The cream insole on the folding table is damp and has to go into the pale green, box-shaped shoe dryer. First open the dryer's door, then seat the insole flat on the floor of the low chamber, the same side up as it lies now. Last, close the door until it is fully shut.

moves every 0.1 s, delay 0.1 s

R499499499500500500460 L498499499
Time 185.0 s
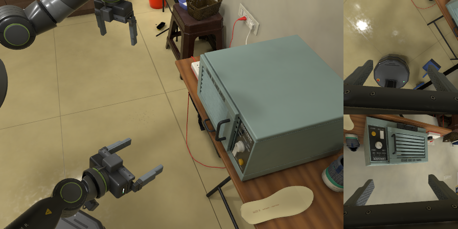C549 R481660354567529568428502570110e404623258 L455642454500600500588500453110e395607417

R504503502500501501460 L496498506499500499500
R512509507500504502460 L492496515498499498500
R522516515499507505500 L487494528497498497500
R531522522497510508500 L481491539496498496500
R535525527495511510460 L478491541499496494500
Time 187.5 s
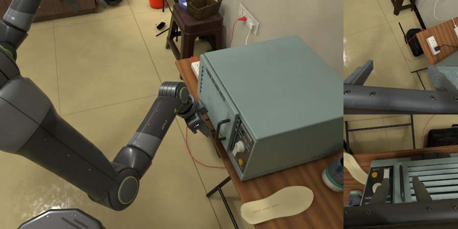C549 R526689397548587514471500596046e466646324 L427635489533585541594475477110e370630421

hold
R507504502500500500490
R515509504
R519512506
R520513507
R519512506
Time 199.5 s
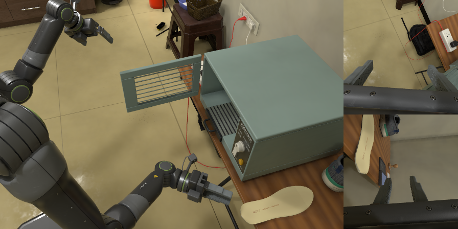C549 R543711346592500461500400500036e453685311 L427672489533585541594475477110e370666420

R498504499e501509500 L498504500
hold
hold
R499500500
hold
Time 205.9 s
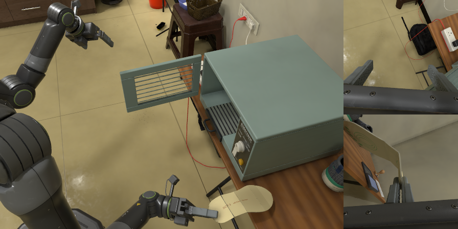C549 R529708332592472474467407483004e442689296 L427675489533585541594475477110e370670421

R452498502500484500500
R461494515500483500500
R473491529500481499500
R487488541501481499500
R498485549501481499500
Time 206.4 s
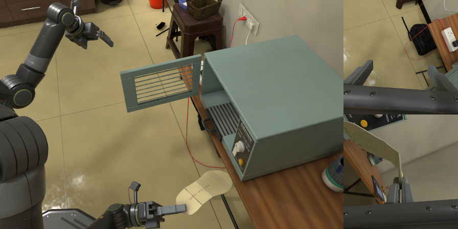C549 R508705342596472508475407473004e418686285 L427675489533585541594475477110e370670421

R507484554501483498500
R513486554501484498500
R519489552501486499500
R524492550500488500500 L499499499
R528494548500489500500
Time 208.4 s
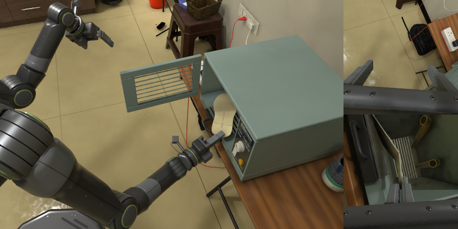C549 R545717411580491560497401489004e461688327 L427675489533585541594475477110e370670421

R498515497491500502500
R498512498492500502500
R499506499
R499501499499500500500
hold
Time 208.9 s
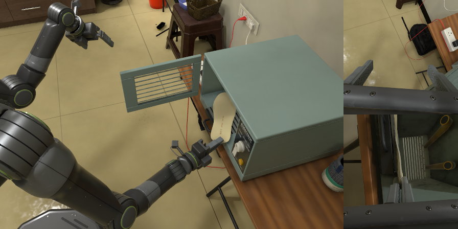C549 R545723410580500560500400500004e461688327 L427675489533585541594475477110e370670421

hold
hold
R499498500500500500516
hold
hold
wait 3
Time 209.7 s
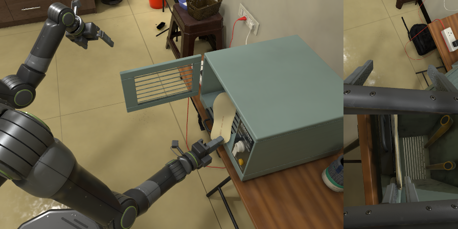C549 R545723410580500560500400500020e461688327 L427675489533585541594475477110e370670421

R495499496
R488499490
R480497485
R475494483
R478492485499504502500
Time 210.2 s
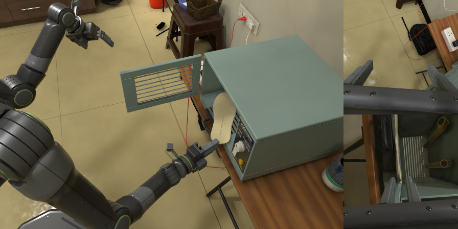C549 R539723406580500560500400500020e457690321 L427675489533585541594475477110e370670421

R488489492499509506500
R496487500498512508500
R500486505497514509500
R503488510497514510500
R506492513497514511500
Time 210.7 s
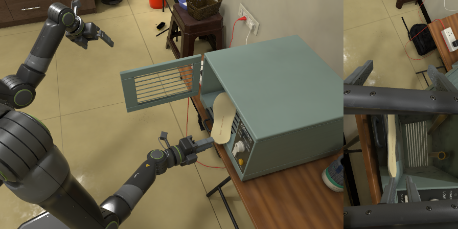C549 R535716405590516540516401502020e449692321 L427675489533585541594475477110e370670421

R507495516497514511500
R508497516497514510500
R509499517498514510500
R509500518498514510500
R509500519497514510500
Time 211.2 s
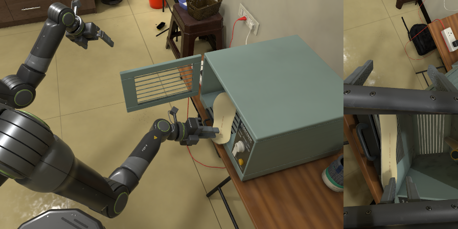C549 R541716415592536514536407499020e455688342 L427675489533585541594475477110e370670421

R508500518497514511500
R507500516497514510500
R506500513498512509500
R504500510499510507500
R503500508499508505500
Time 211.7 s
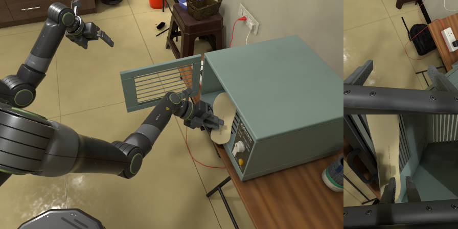C549 R545717423586551493550414493020e463679361 L427675489533585541594475477110e370670421

R503500508499505504500
R503501508
R502504506
R500506503
R501505501500498500500
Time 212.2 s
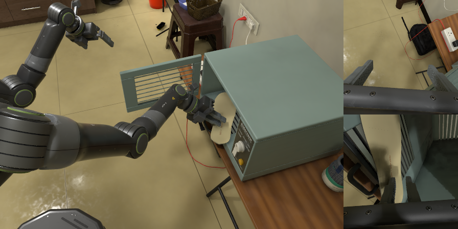C549 R547719427583554486554416491020e467670372 L427675489533585541594475477110e370670421

R504501500500495500500
R509501498500493500500
R514500498500491500500
R516501498500490500500
R516501498500489500500
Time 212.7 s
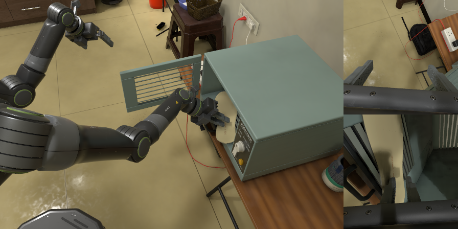C549 R552720428584554497554416498019e469671369 L427675489533585541594475477110e370670421

R516500498500489500500
R516500498500489500500
R515501498500490500500
R511500498500492499500
R506497498500495499500
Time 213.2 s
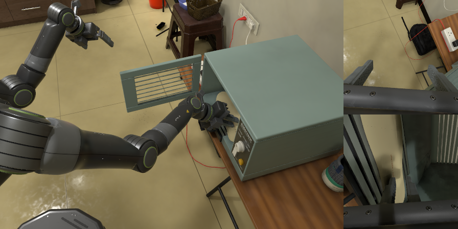C549 R560720427583554513554416508019e474672362 L427675489533585541594475477110e370670421

R500491498500498500500
R492486497500499500500
R482486495
R472488491
R465488489
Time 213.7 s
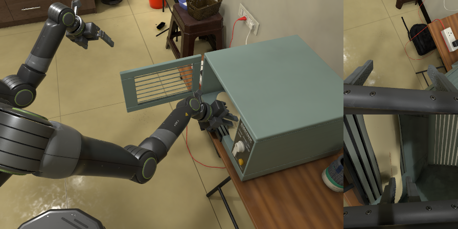C549 R556715425582554516553416510020e473676355 L427675489533585541594475477110e370670421

R461489488
R461491488
R467493489
R475494492
R484496495
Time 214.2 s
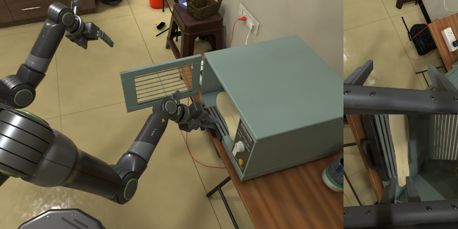C549 R537711420582554516553416510020e460686345 L427675489533585541594475477110e370670421

R493498497
hold
R499498500
hold
hold
R494491506502500502480
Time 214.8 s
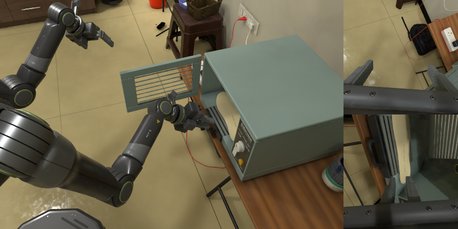C549 R534710419582554516553416510020e457687344 L427675489533585541594475477110e370670421

R488483514504499505500
R481474522505499508500
R476467527507499510500
R473462529508498511500
R472462529508497512500
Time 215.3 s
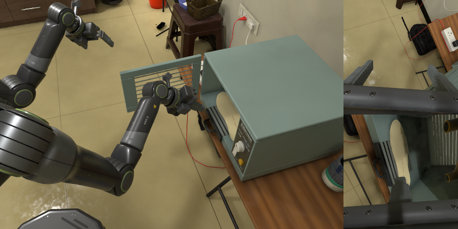C549 R525697430574563523564423503000e457685351 L427675489533585541594475477110e370670421

R472461529508497512500
R472461528507498512500
R472460527507498511500
R471461527507497511500
R469463529507497512500
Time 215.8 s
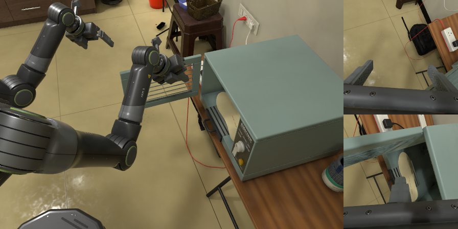C549 R510676446557573537579439497000e459677366 L427675489533585541594475477110e370670421

R468468532507497512500
R465478536506496513500
R463490537505496515500
R465512531502497517500
R470529522500498518500
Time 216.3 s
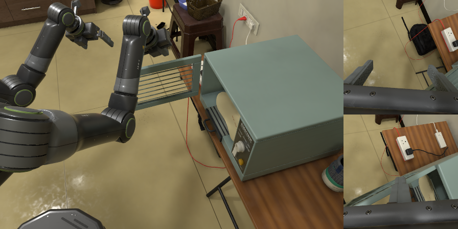C549 R492665466534581548593463496000e458666382 L427675489533585541594475477110e370670421

R482529505499499513500
R494522489498500508500
R503512477498500503500
R510503468498500499500
R516500462497501497500
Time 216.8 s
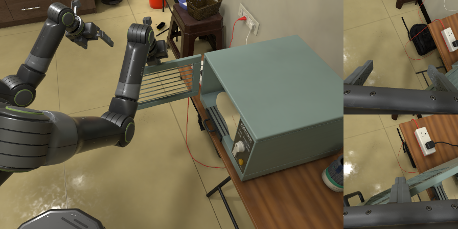C549 R486677463520587546598479498000e457668380 L427675489533585541594475477110e370670421

R522500459497501497500
R528500460497501497500
R533500464497501496500
R537499469497501496500
R539499473497502496500
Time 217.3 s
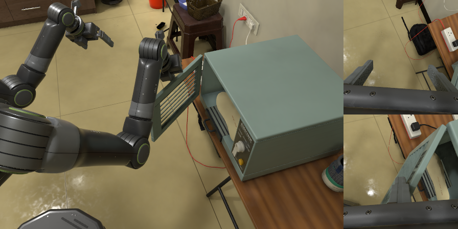C549 R501677442526587541596472498000e468673365 L427675489533585541594475477110e370670421

R541499478498502496500
R542499483498501496500
R537498489498501496500
R530498494499501497500
R522498498500500498500
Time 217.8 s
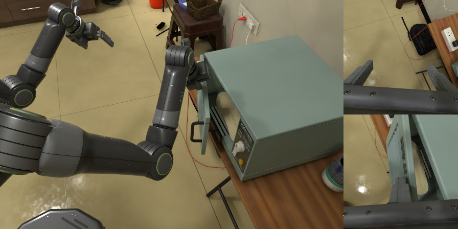C549 R524677432533587536594466497000e484668354 L427675489533585541594475476110e370670421

R516498499500500498500
R512498500
R510499500
R509499500500500499500
R507499500
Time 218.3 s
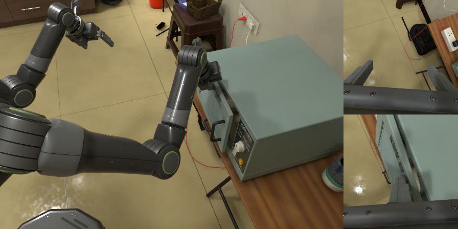C549 R532677432535587536593464497000e489664352 L427675489533585541594475477110e370670421

R503498500
hold
hold
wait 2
R491496497501500499500
R483492494502500498540
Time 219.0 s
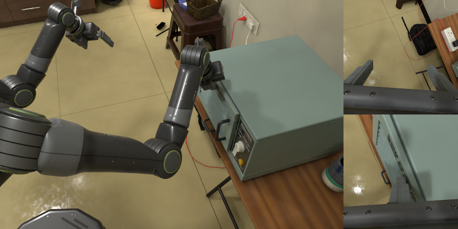C549 R534677432535586536593463497000e490663352 L427675489533585541594475477110e370670421

R473488491503500497540
R464484490504500496540
R461483489504500495540
R463484489504501496540
R471487491503501497540
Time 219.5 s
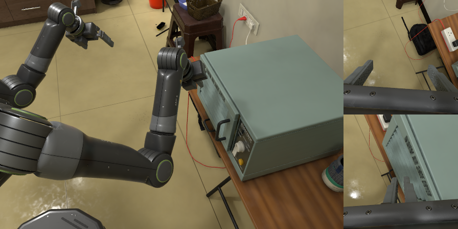C549 R519670428541581541590458494019e483671349 L427675489533585541594475477110e370670421

R480491494502500498537
R489496497
R496498498
hold
hold
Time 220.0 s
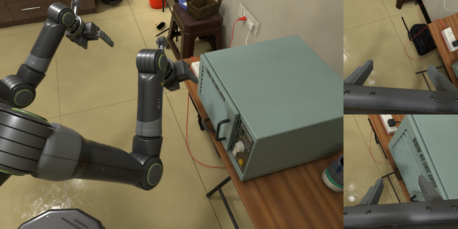C549 R510666425544579544589455492070e478675350 L427675489533585541594475477110e370670421

hold
hold
hold
hold
hold
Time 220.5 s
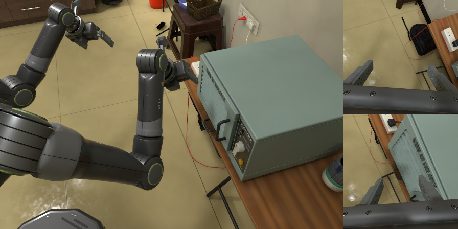C549 R510666425544579544589455492070e478675350 L427675489533585541594475477110e370670421

hold
hold
hold
hold
hold
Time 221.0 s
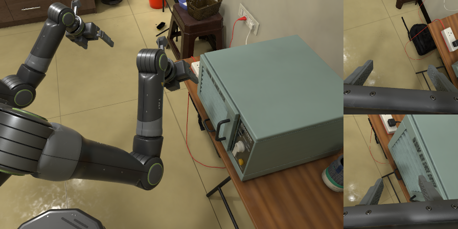C549 R510666425544579544589455492070e478675350 L427675489533585541594475477110e370670421

done
